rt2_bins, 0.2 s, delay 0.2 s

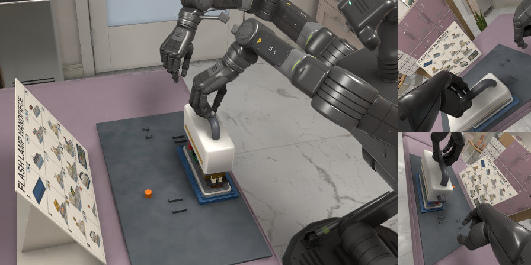R 522 -374 181, 0 0 -100, 77 64 0, 12, tips 15 28 124, 15 67 126, 6 43 74, -10 40 66, -21 39 60. L 523 -144 215, -1 2 -100, -99 15 1, 14, tips 16 -31 124, 23 -61 125, 5 -60 125, -12 -57 121, -28 -56 109. Camera 922 867 950, -28 -75 -60, -94 33 3

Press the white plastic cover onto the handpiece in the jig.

0 128 128 128 128 128 128 222 128 128 128 128 128 128 128 128 128 128 128 128 128 128 128 127 128 114 129 128 128 255 128 128 128 128 128 128 128 128 128 128 128 128 128 128 128
